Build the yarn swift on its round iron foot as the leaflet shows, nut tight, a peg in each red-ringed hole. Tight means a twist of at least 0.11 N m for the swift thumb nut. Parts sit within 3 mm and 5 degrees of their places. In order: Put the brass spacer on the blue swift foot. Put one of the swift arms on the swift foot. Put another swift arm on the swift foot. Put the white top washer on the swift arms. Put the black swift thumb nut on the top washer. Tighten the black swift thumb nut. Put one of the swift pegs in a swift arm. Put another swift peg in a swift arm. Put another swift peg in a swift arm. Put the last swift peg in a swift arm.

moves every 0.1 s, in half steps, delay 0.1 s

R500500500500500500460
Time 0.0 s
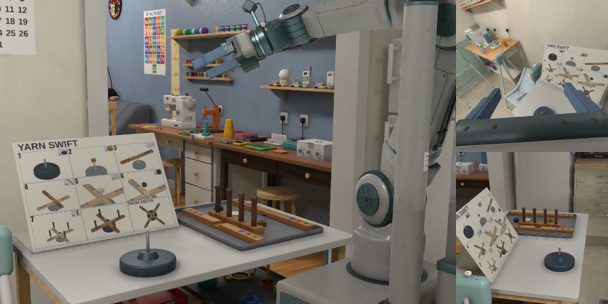C509 R485503563410542513523518596110e599479492

R506512511501500498460
R519530529500500496460
R530552548497502490476
R540568563499502487500
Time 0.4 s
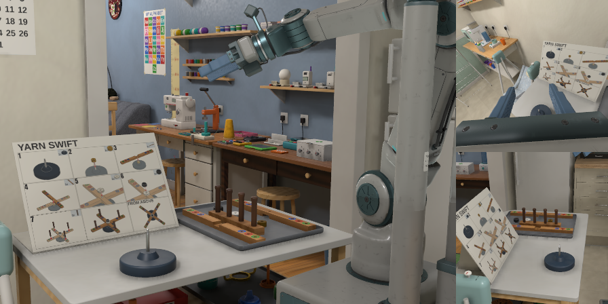C509 R487507567411544513523517596047e598479493

R544578569500502485500
R547582572498504484500
R549582573498504482500
R549582573498504482500
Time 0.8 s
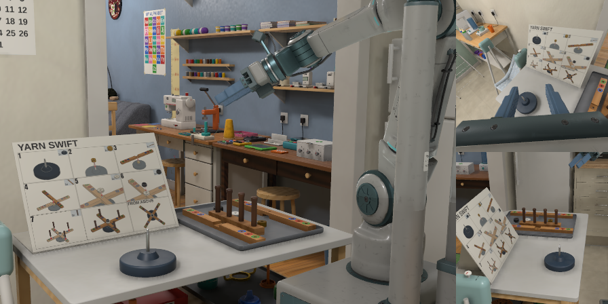C509 R496523582417554515527516595046e595476501

R548584575498504482500
R548584575499502480500
R548582575499502480500
R549580573499504480500
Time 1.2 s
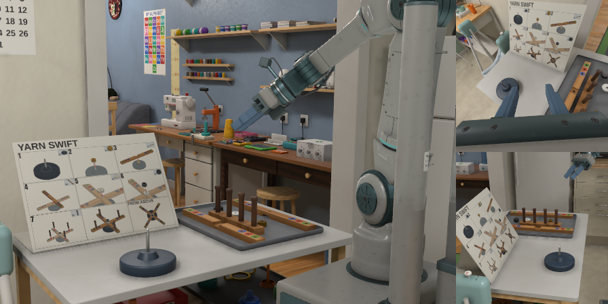C509 R508543599426566516531512594046e588472517

R549580573499504480500
R549580573499504480500
R548582575499504480500
R550582576501504481500
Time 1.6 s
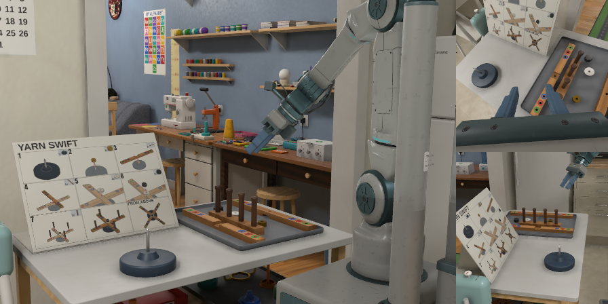C509 R516558613435574517534509594046e583471529

R549578573501504481500
R549576573500504483500
R546568570502502484500
R542560562501502486500
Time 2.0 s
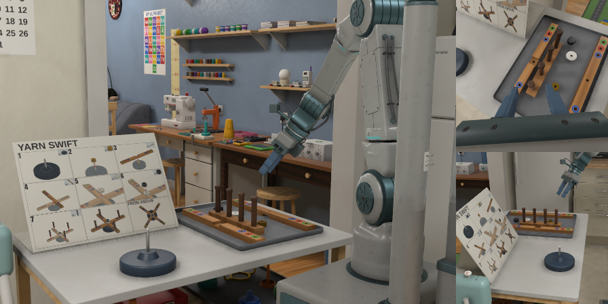C509 R527575628446582518537504593046e578473548

R537548553502502490500
R531538547501502492500
R522524532
R509510514
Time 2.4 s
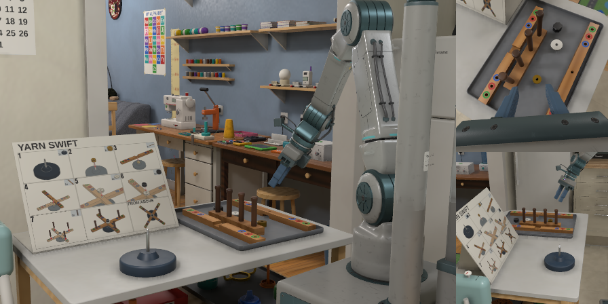C509 R534584640452586519538500592046e576477561

hold
hold
hold
R497502501
R481516510
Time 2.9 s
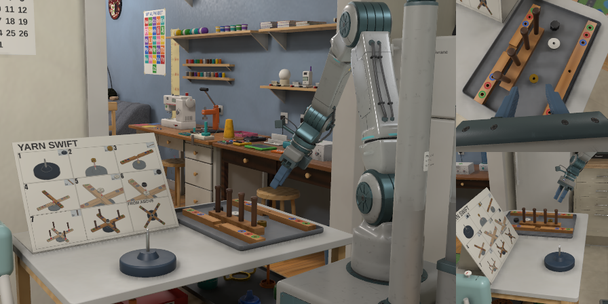C509 R534585640452586520538500592046e576478563

R465534518
R454558523501502498500
R455572521
R468578515e491536565
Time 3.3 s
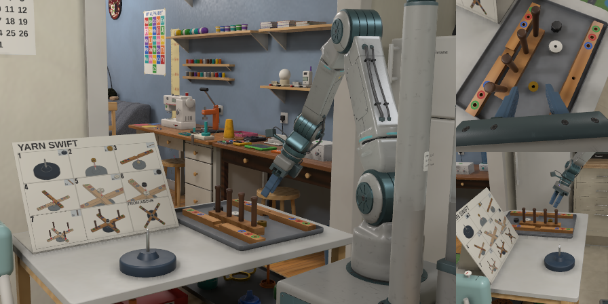C509 R527594644453586520539500592046e573481570

R483576510
R494566504
R496556500
R498544499
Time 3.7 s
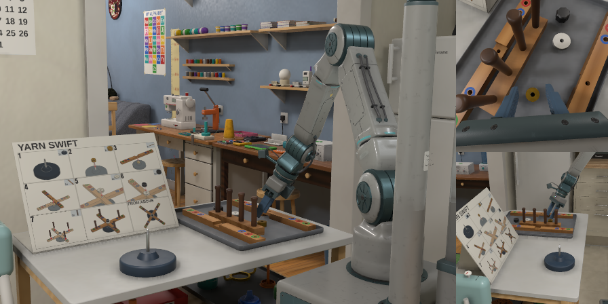C509 R523609646453586520539500592046e571488582

R500534500
R502518501
R500506500
hold
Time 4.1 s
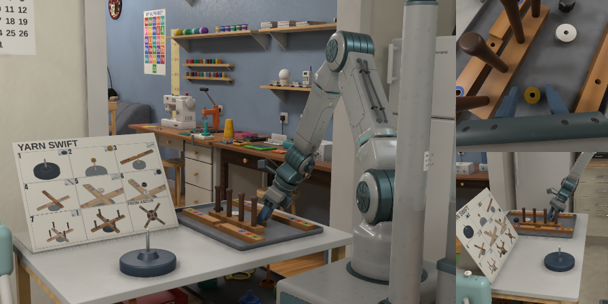C509 R523615646453586520539500592046e573492588

hold
R500500500500500500460
R500500500500500500460
R500500500500500500462
hold
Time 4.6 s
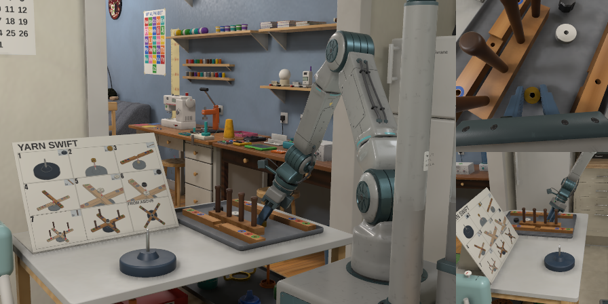C509 R523615646453586520539500592027e573492588

R500484500
R500458500500498500500
R497428497500496500500
R496406494500496500500
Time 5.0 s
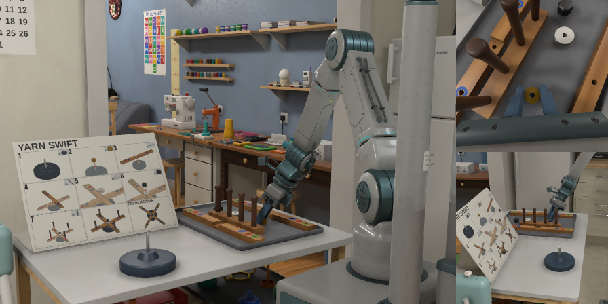C509 R523611646453586520539500592027e572490585

R491394486500494500500
R483390478500492500500
R473394466498492499500
R461404452498492499500
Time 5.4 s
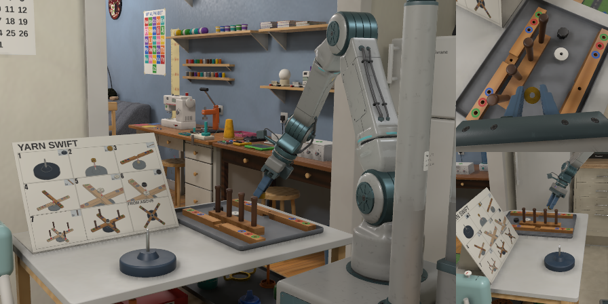C509 R521587642452586518534499594027e570479566

R450422437500492500500
R439444425500492500500
R432464417500492500500
R429480412500490500500
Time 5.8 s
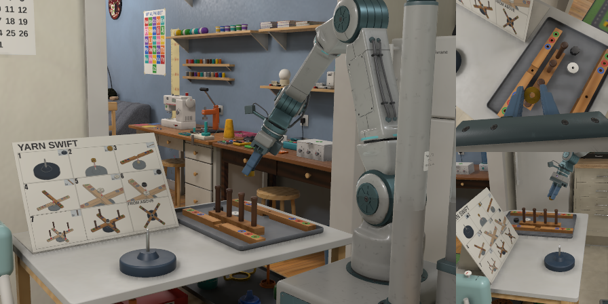C509 R511573630451586515530500596027e571475554

R428494409500490500500
R428504409499490502500
R426512409499490502500
R428518409500492500500
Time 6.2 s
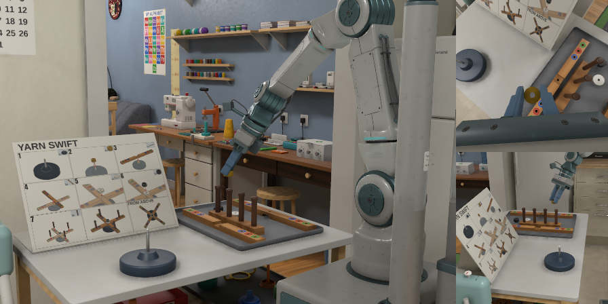C509 R495571609450586511522500598027e571473545

R428520409500492500500
R430524410500492500500
R429526412500490500500
R429528412500490500500
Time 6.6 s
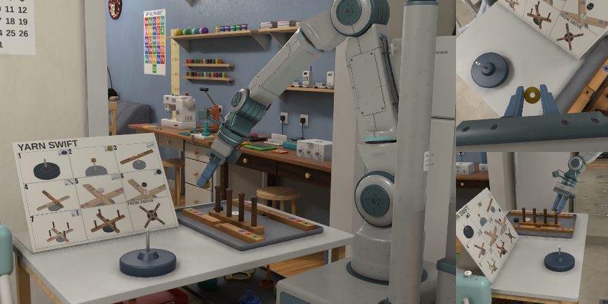C509 R481575593450586509517500599027e567473543

R430530415499492502500
R435530419499494502500
R441528425500494500500
R450528435500494500500
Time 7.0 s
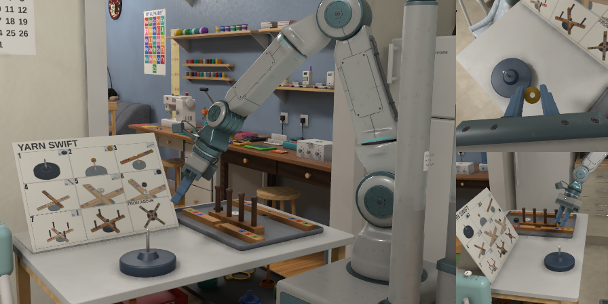C509 R467582574449586506511500599027e559475543

R459526447
R469524460499496502500
R479516472
hold
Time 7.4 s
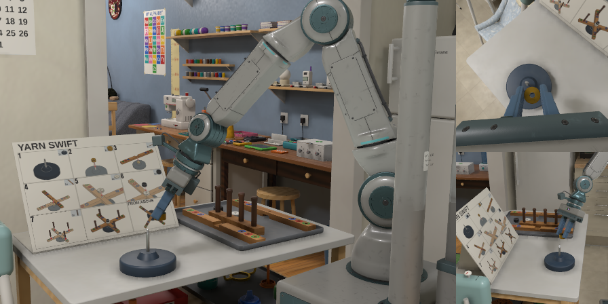C509 R457588562449586504508500600027e550478542

R499500497
hold
hold
R497502501
R494502500
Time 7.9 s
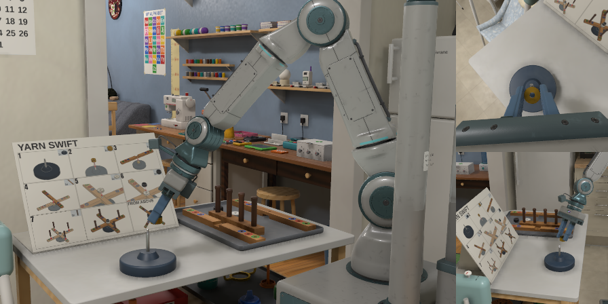C509 R457589561448586504507500600027e549478542

R491504501
R491504501
R491504501
R491504501
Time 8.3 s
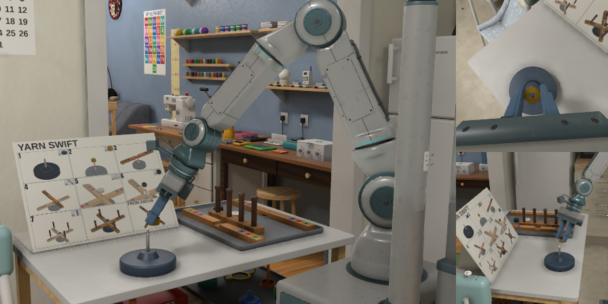C509 R455590561448586504507500600027e547479542

R491504501
R491504501
R491502501
R491502501
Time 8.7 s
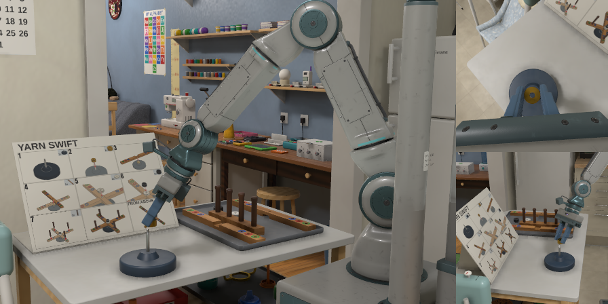C509 R453590561449586504507500600027e546480543

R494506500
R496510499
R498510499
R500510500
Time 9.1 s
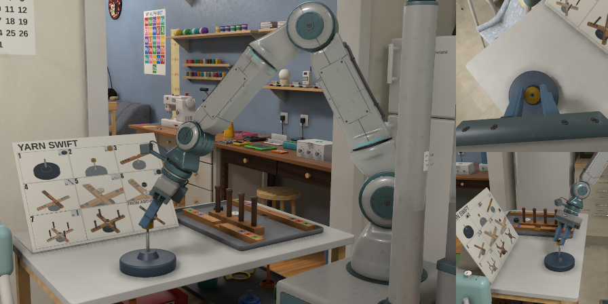C509 R452592561448586504507500600027e544481543

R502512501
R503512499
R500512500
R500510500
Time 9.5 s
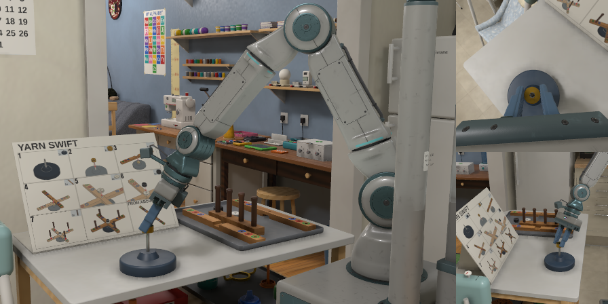C509 R452594561449586504507500600027e543482544

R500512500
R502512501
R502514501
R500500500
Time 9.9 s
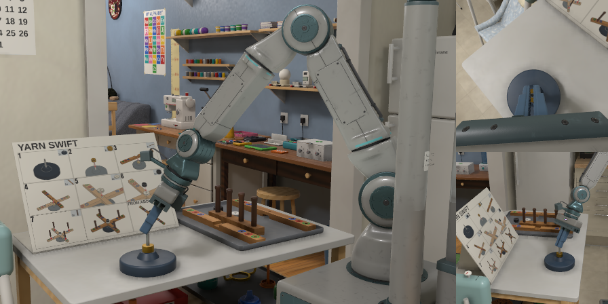C509 R452596561448585504507500600005e542482545

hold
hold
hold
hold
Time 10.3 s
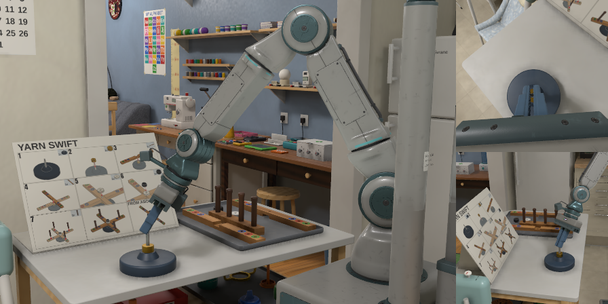C509 R451596561448586504507500600005e542482545

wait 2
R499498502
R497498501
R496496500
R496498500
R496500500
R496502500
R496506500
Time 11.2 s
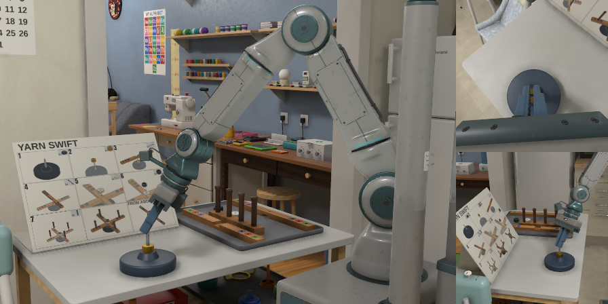C509 R451596561449586504507500600005e541482545

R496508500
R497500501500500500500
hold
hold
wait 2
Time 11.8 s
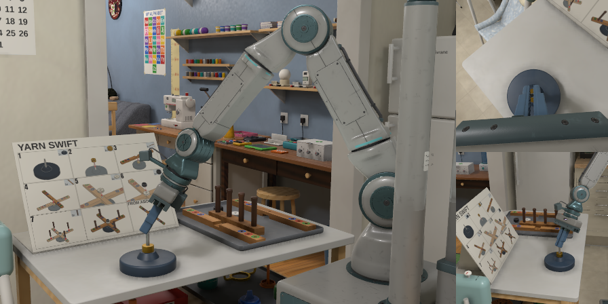C509 R451596561449586504507500600005e541482545

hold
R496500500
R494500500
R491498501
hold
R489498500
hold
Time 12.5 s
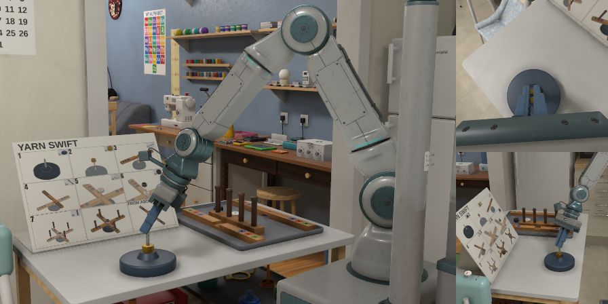C509 R451596561450586503507500600005e541482544

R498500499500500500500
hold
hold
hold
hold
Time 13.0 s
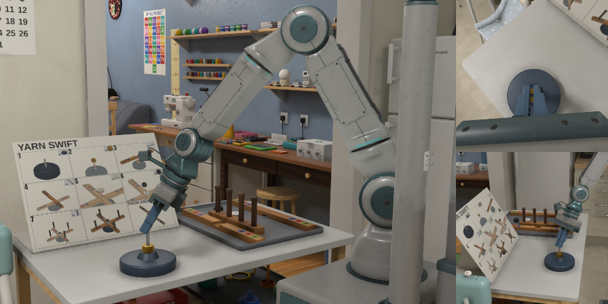C509 R451596561450586503507500600005e541482544

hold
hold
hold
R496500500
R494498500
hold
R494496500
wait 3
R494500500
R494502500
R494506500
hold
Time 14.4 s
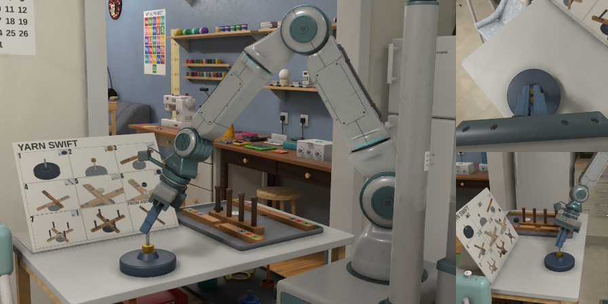C509 R451596561450587503507500600005e541482544

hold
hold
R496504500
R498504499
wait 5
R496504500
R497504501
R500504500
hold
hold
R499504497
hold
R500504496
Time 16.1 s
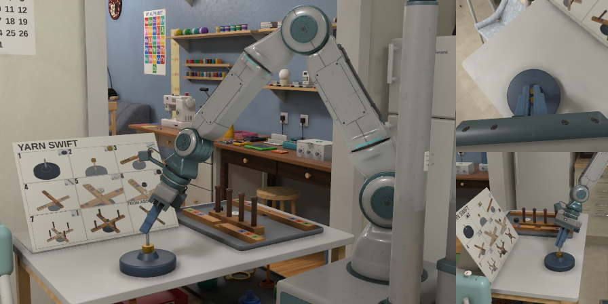C509 R451596561450586504507500600005e541482544

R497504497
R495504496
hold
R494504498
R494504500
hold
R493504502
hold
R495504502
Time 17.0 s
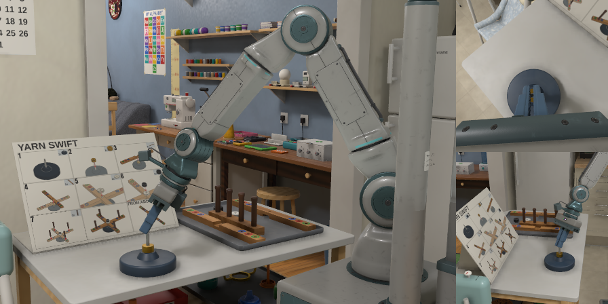C509 R451596561450586503507500600005e541483544

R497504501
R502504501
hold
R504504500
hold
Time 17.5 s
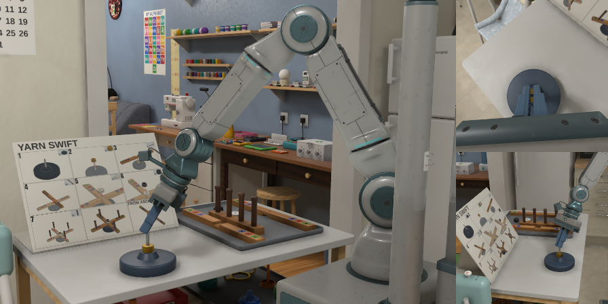C509 R451596561450586503507500600005e541482544

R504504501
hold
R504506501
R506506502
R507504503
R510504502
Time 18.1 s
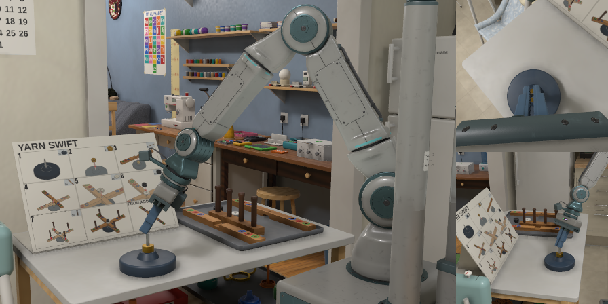C509 R451596561449586503507500600005e541482545

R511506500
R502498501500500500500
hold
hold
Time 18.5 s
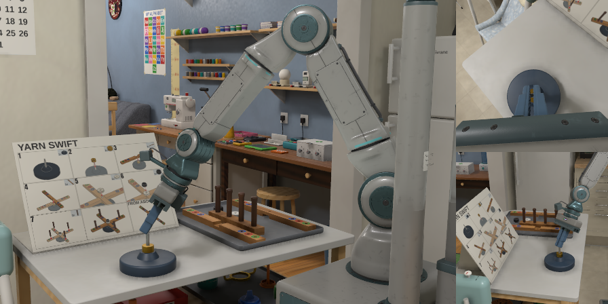C509 R451596561449586503507500600005e542482545

hold
hold
R502500501500500500540
R502500501500500500540
R502500501500500500540
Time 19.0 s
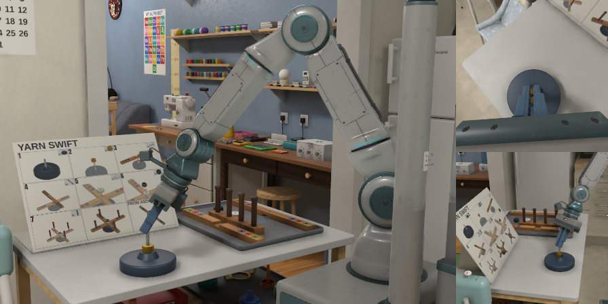C509 R451596561449586503507500600007e542482545

R501500498500500500510
hold
hold
R502496501
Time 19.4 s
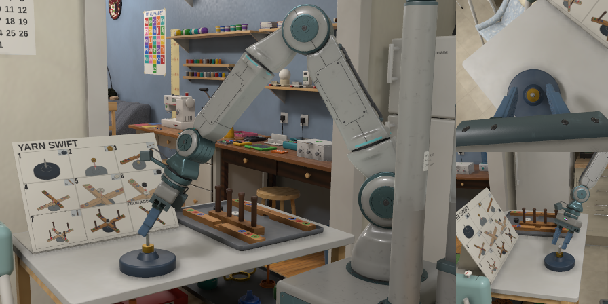C509 R452596561449586503507500600048e542482545

R515478500
R534456501
R555446519
R568452546
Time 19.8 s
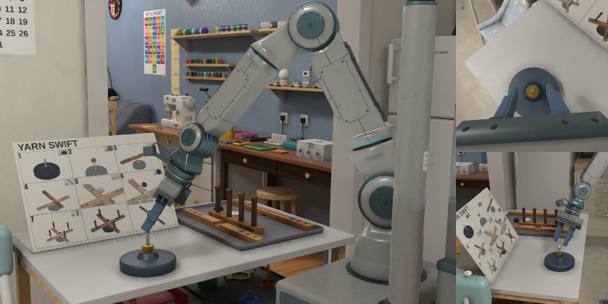C509 R456589561448586503507500600048e550478543

R568468574
R564484588
R558498592501504498500
R554502592503510499500
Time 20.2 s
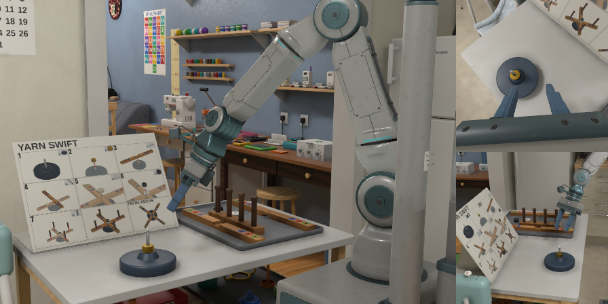C509 R469584575448586503507500600048e559476545

R548502586506522500500
R543502577508532501500
R536504568510536502500
R535506565511538500500
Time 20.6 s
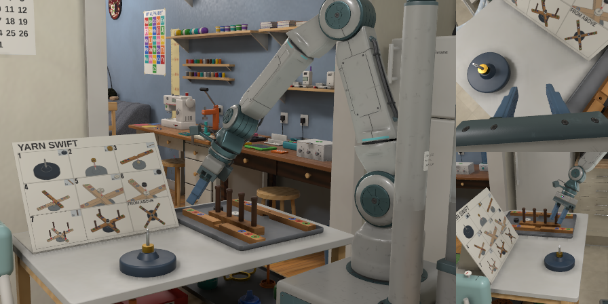C509 R480584594450585516524496597048e563475547

R533506563511538500500
R534504561511538500500
R534506561512538498500
R534506561512536496500
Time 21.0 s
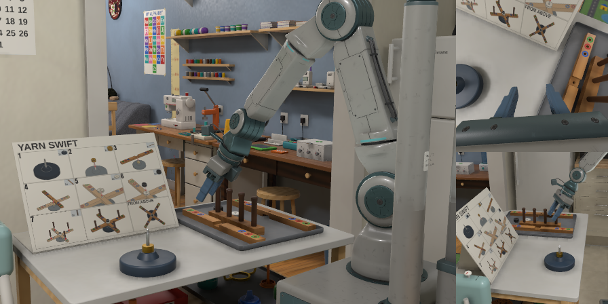C509 R486585606456583533547490588048e560475545

R535506559512536496500
R537506560510536497500
R534506556510532497500e430524464
R533508552509530495500e431528468
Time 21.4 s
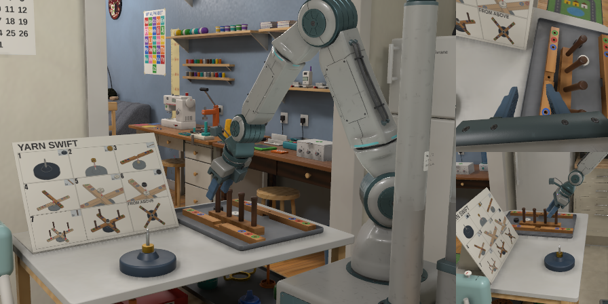C509 R493586618468581549567483572048e549478538

R528508543509524495500e440528477
R526508538506520496500e453526488
R516506524503512499500e471516493
hold
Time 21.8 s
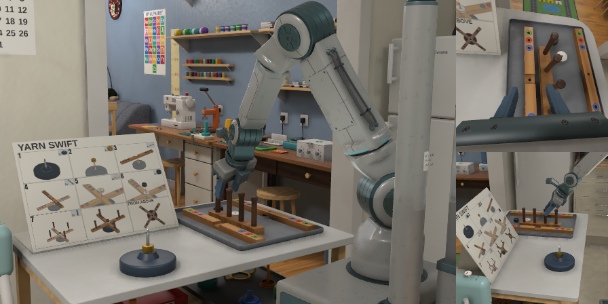C509 R500588629481579558579478557048e536484533

R502500501
hold
R499502502500500500493
R494522509497500497500
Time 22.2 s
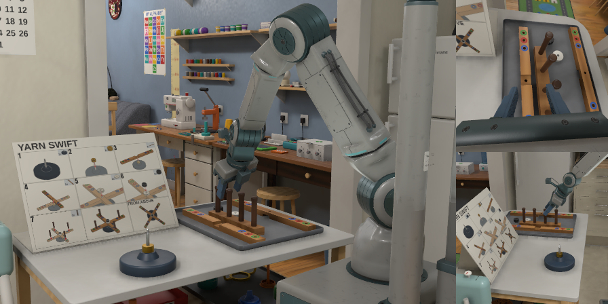C509 R500588629481579558580478556048e536484533

R489548517495502496500
R488568519492502493500
R492576514491502494500
R498570506493502495500
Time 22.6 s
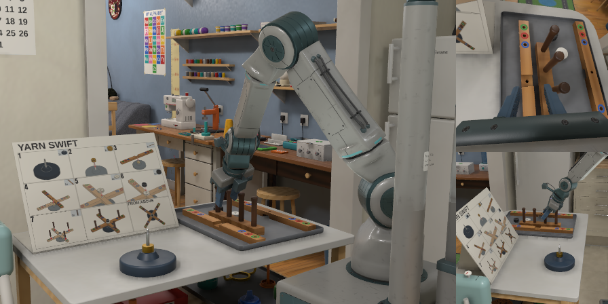C509 R498597632484581556580477556041e530489539

R499560502
R498548499
R502538501
R502520501
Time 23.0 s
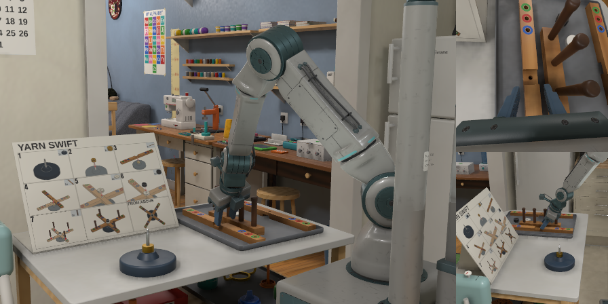C509 R498610633487583554580477556041e525494548

R501506498
R499500497
hold
R500500500500500500460
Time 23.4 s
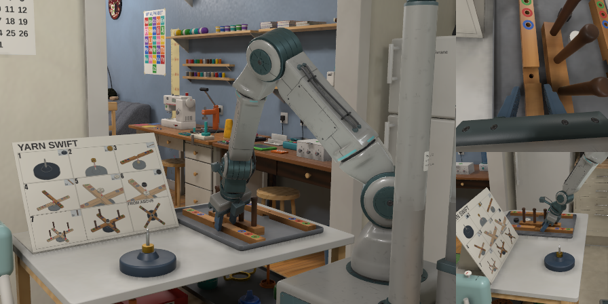C509 R498613633486583554580477556041e525495550

hold
hold
hold
R500498500
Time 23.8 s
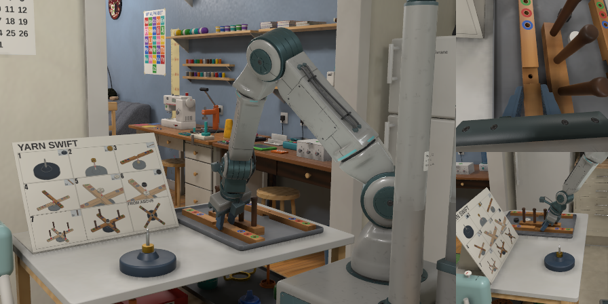C509 R498612633486583554580477556030e525494550

R501478496
R506452491500498500500
R514432465499496502500
R519426436499492502500
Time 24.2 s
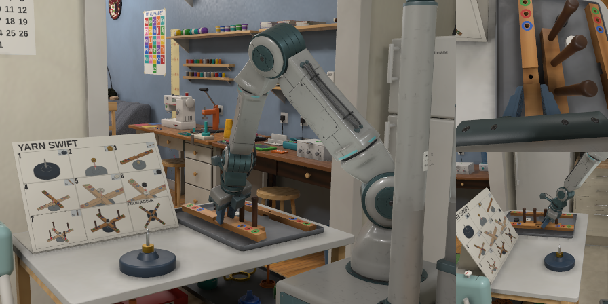C509 R499604630485583553579478557029e529490543

R512428415497484503500
R499434405496474505500
R479446401493468506500
R460454400493464508500
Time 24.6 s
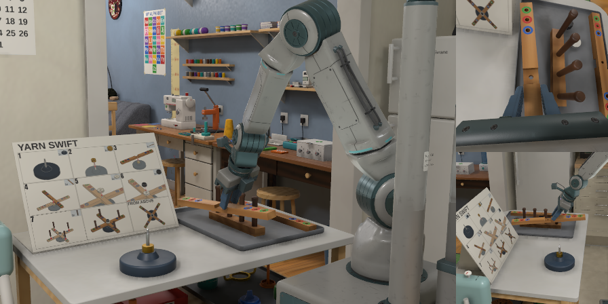C509 R500592613476584549571481568029e541481531

R439464403491462507500
R425472408491462507500
R413482414491462507500
R407490418491462507500
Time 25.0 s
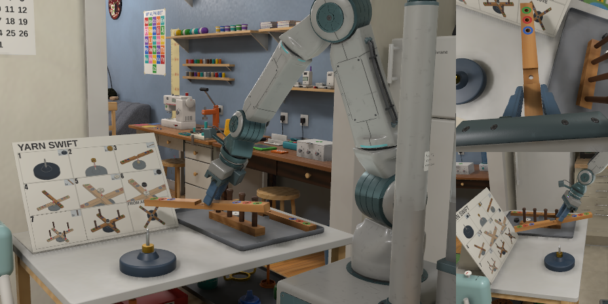C509 R487585593461585534551489585029e555475527

R410498424490464505500
R415504428491466505500
R426512432492472503500
R442514439492478503500
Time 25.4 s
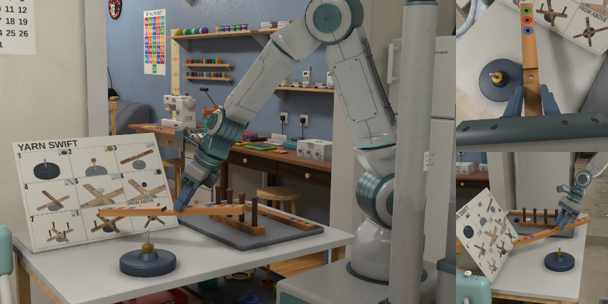C509 R469586577451586518528496596029e553476530

R461516446495482502500
R476514456497486503500
R489510474
R495504490
